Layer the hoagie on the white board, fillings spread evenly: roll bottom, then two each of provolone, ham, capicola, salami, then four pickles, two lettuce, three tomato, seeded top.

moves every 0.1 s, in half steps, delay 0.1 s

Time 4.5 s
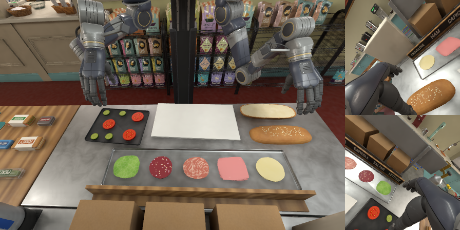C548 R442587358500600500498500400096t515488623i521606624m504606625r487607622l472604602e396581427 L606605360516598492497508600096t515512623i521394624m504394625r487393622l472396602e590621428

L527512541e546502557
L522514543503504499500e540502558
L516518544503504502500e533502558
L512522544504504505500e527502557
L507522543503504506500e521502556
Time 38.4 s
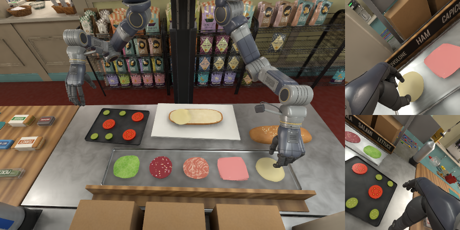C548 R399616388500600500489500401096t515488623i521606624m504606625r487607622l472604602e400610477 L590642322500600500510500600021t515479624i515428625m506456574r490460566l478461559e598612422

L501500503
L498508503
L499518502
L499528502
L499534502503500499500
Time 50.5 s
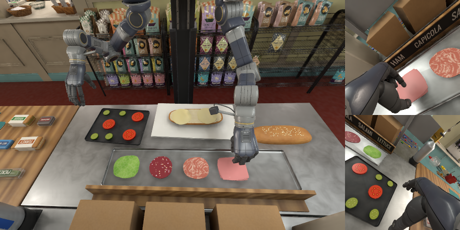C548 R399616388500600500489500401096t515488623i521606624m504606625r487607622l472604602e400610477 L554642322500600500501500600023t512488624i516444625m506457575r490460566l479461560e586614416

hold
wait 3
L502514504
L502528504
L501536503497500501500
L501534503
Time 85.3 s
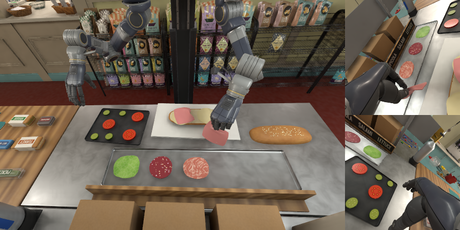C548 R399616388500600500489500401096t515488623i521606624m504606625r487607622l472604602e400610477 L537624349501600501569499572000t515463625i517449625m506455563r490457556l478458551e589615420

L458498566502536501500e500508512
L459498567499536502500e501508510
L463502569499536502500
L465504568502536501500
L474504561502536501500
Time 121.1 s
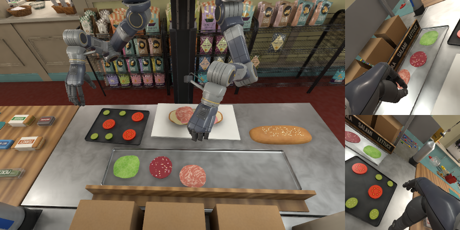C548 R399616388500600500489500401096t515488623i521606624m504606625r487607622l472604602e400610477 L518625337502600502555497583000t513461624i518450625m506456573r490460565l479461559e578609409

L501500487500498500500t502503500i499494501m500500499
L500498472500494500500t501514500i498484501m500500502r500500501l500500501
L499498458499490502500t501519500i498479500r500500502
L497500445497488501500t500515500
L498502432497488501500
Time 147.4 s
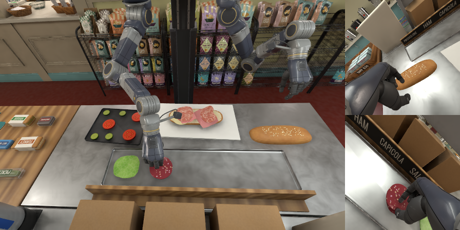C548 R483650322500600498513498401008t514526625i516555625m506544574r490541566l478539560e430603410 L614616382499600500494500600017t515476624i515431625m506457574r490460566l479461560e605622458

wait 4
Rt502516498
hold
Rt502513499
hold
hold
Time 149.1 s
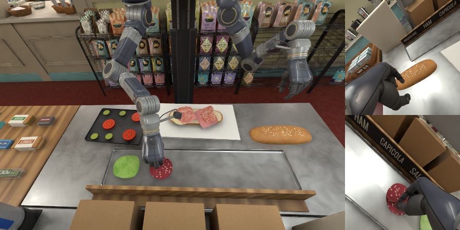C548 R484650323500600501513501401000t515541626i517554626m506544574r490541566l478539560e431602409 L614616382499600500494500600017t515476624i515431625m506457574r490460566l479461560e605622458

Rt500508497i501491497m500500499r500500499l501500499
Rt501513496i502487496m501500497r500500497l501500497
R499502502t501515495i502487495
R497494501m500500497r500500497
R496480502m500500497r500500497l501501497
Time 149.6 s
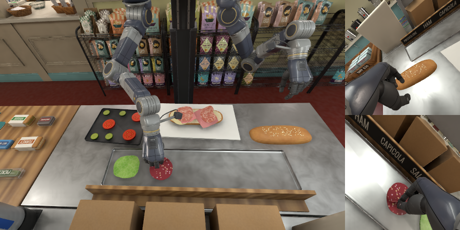C548 R484649323500600502513502401000t513541626i517550625m507544572r490540563l479539557e431602409 L614616382499600500494500600017t515476624i515431625m506457574r490460566l479461560e605622458

R498462503500498500500t503516495m500500497
R501442505498486499500m500500497r500500497
R505430507498474499500m500500497r500501497l500500498
R514430512500470500500m500500497l500500498e485468487
R525436521500468500500m500500497r500501497l500500498e489468487
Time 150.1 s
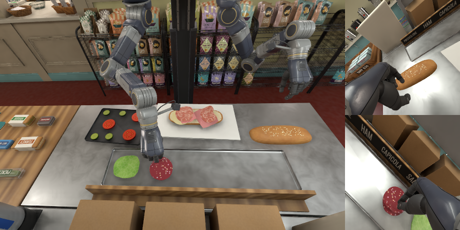C548 R484638323500600501523501403000t513540626i517549625m506544567r490541560l479540554e428599408 L614616382499600500494500600017t515476624i515431625m506457574r490460566l479461560e605622458

R536446530500468500500t503503499i500502501m500501500r500501500l500501501
R545456538500468500500m500500504r500500504l500500503
R548470541500468500500m500500506r500499506l500499505
R543482537500470500500t501505498i500497499m500499506r500499505
R526492522501482498500t501506498m500500503
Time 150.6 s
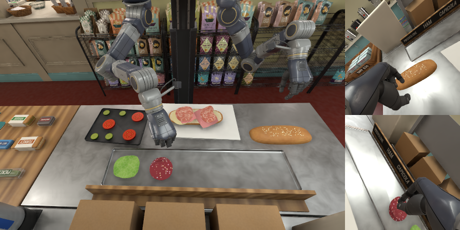C548 R494625331499600501551502414000t514540625i517552626m506544569r490541562l478540556e427593406 L614616382499600500494500600017t515476624i515431625m506457574r490460566l479461560e605622458

R507498508501494498500i500496499
Rt502505498i501498499
hold
R499498502t502506498i501496499m500500499r500500499
R497498498500502500500m500500498r500500498l501501499
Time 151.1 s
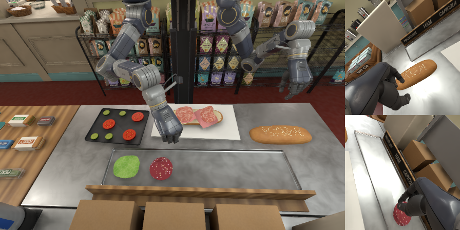C548 R498624334499600501558502418000t514541625i517552626m506544572r490541564l478539558e428594405 L614616382499600500494500600017t515476624i515431625m506457574r490460566l479461560e605622458

R485498489500508500500m500500497l501501498
R474498478500514500500r500501498
R460498465500520500500
R452508456498526499500t501505498
R450534455498526499500
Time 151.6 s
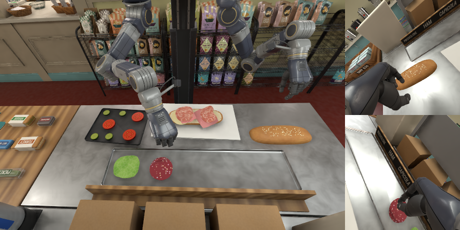C548 R493624329499600502549502413000t514541625i517551626m506544569r490541561l479540556e428593405 L614616382499600500494500600017t515476624i515431625m506457574r490460566l479461560e605622458

R458558462498526499500e502512504
R475566479497526501500
R488558493497526501500m500500499l500500499
R497542501498522499500r500500499
R499526502498516499500i501497499
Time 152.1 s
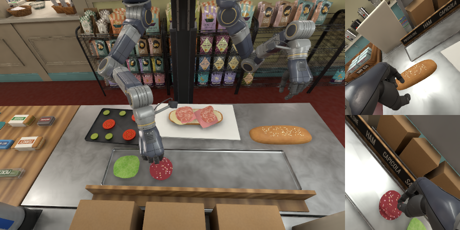C548 R484639320500600501524501403000t514540624i517551626m506544569r490541561l479540555e429598407 L614616382499600500494500600017t515476624i515431625m506457574r490460566l479461560e605622458

hold
Rt501505498
Rt501503499i500501500m500500501r500500501l500500501
Rt501503499m500500502r500500502l500499502
Rt501496500i500501500m500500503r500499502
Rt500484500i499500500
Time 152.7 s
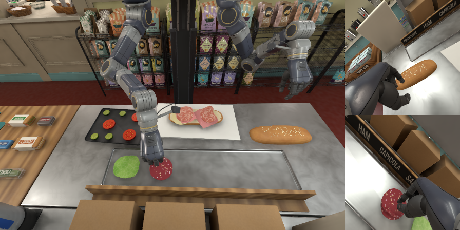C548 R484641320500600500519500402000t514538625i518549625m506544570r490541562l479539556e430599407 L614616382499600500494500600017t515476624i515431625m506457574r490460566l479461560e605622458

Rt499481501
Rt498479500i499501500
Rt498482499
hold
hold
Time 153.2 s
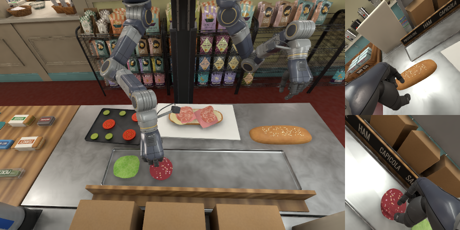C548 R484641320500600500519500402019t512511624i518545624m506544571r490540563l479539557e430599407 L614616382499600500494500600017t515476624i515431625m506457574r490460566l479461560e605622458

Rt500499500i499503501
hold
hold
R497516501503500502500
R497530501506500501500
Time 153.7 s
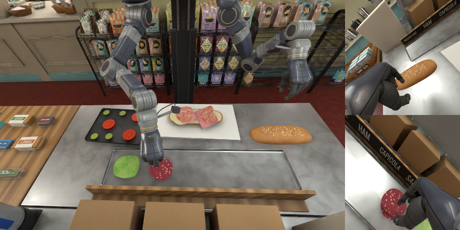C548 R484643320500600501519501402020t512510624i517547624m506544571r490540563l479539557e430599407 L614616382499600500494500600017t515476624i515431625m506457574r490460566l479461560e605622458

R499538502508500502500
R499536502508500502500
R499528502
R499516502502500501500
hold
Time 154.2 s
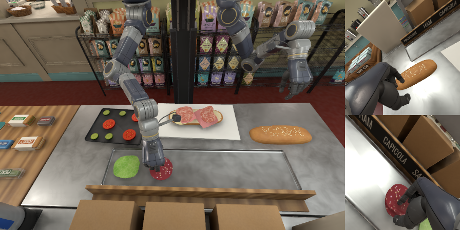C548 R484650320498600506519507402020t512510624i518546624m506544571r490540563l479539557e433600406 L614616382499600500494500600017t515476624i515431625m506457574r490460566l479461560e605622458

hold
R498506503
hold
Rt502515500
Rt503518500
hold
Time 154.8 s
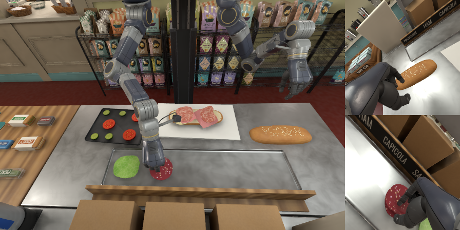C548 R484650320498600506519507402013t513517625i518546624m506544571r490540563l479539557e434600406 L614616382499600500494500600017t515476624i515431625m506457574r490460566l479461560e605622458

hold
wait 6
Rt501509500
hold
hold
hold
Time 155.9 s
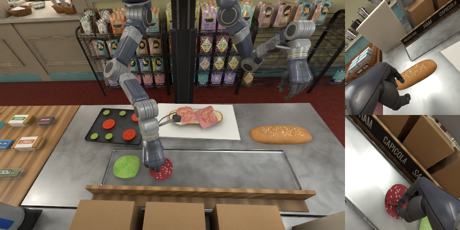C548 R484650320498600506519507402000t514530625i517546624m506544571r490540563l479539557e434600406 L614616382499600500494500600017t515476624i515431625m506457574r490460566l479461560e605622458

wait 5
R499504502
R499500502
R498494503
R496488502
R497476501
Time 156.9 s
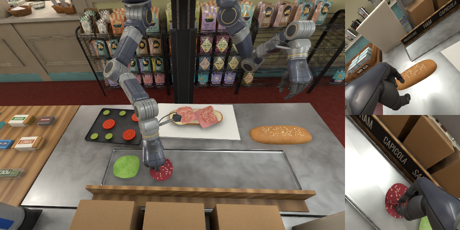C548 R484649320498600507519507402000t515533625i517548625m506544571r490540563l479539557e433599406 L614616382499600500494500600017t515476624i515431625m506457574r490460566l479461560e605622458

R499462502498498499500e492484493
R501448505500486500500e487476490
R505436507500474500500e487472490
R513432514501470498500e490474490
R523436520501470498500e493476492
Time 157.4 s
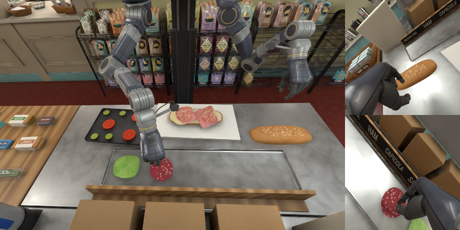C548 R485637321497600506532507405000t515534625i517548624m506544571r490540563l479539557e431595405 L614616382499600500494500600017t515476624i515431625m506457574r490460566l479461560e605622458

R518462517500480500500
hold
hold
R496502495498504499500t500505500i500503501m500500503r500500502l500500502
R492506486497510498500t500503500i498511502
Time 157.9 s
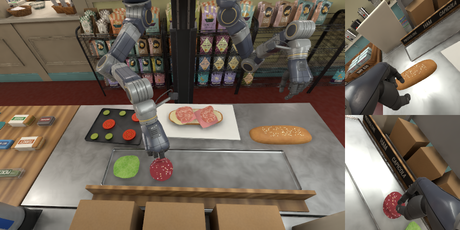C548 R487631323497600506542507410000t515534625i517548624m506544571r490540563l479539557e429592404 L614616382499600500494500600017t515476624i515431625m506457574r490460566l479461560e605622458

R490516478497514498500
R488526472495518497500i499505500r500500502l501500501
R490532478494520499500i500503500
R492534486494518499500i500503500
R496528495495516497500i499505500
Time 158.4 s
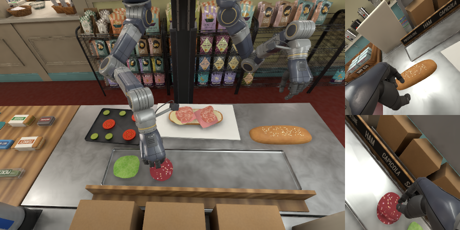C548 R485637317499600502528503404000t515537625i517552626m506544574r491540566l479539559e432594404 L614616382499600500494500600017t515476624i515431625m506457574r490460566l479461560e605622458

R497518501497512498500i499505500
Ri499505500
R499500502497502501500
hold
R499500502500500500500
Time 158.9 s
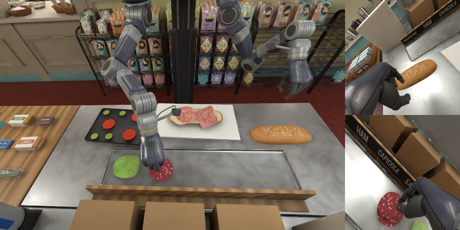C548 R485640316500600499521499402000t515537625i517552626m506544574r491540566l479539559e432597405 L614616382499600500494500600017t515476624i515431625m506457574r490460566l479461560e605622458

hold
hold
Rt500498500
Rt499487499
Rt497480501i499505500
Rt495471501i499505500
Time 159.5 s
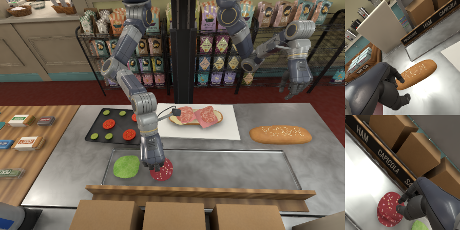C548 R485641316500600500521500402002t515531624i517552626m506544574r491540566l479539559e432597405 L614616382499600500494500600017t515476624i515431625m506457574r490460566l479461560e605622458

Rt496476500i499505500
R498498503t497481499i499505500
Rt498487498i499505500
Ri500505500
Ri499505500
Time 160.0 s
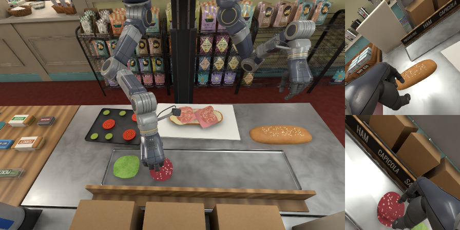C548 R485640316500600500521500402035t509498624i516552626m506544574r491540566l479539559e432597405 L614616382499600500494500600017t515476624i515431625m506457574r490460566l479461560e605622458

Rt500498500i500504500
Ri499504500
Ri499505500
R499498502i499505500
R499500502i499505500
R499508502i499505500
R497518501503500499500i499505500
R496528502504500500500i499505500
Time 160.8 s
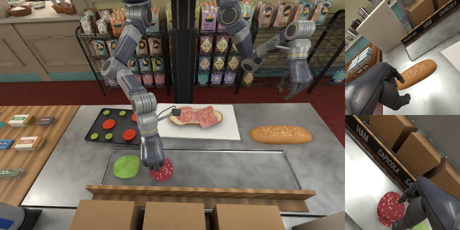C548 R485641316500600500521500402037t509496624i516552626m506544574r491540566l479539559e432597405 L614616382499600500494500600017t515476624i515431625m506457574r490460566l479461560e605622458

R499534502504500500500i499505500
R499532502504500500500i499505500
R499524502i499505500
R499516502502500501500i499504500
R499510502i499504500
